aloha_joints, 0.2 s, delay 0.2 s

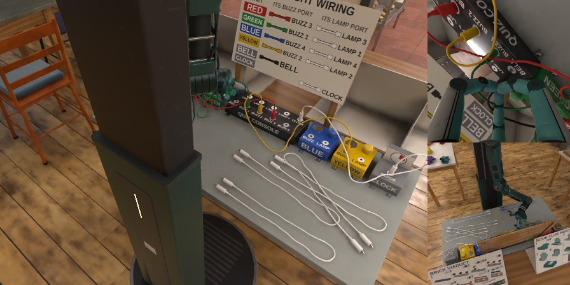R joints -53 0 71 -67 -99 -24, 408 103 91, 69 -21 -69, -4 94 -33, 0, tips 0 -9 137, 5 3 134, -8 5 138. Torso joints 809. Base. Camera -417 -411 781, 57 43 -70, 60 -80 1
[-0.922, 0.006, 1.244, -1.171, -1.734, -0.423, 0.00, 0.000, -0.009, 0.137, 0.005, 0.003, 0.134, -0.008, 0.005, 0.138, 0.809, 0.000, 0.000, 0.000]

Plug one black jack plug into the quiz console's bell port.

[-0.923, 0.025, 1.166, -1.156, -1.712, -0.377, 0.09, 0.000, 0.011, 0.120, -0.014, -0.008, 0.114, 0.017, -0.010, 0.111, 0.808, 0.000, 0.000, 0.000]
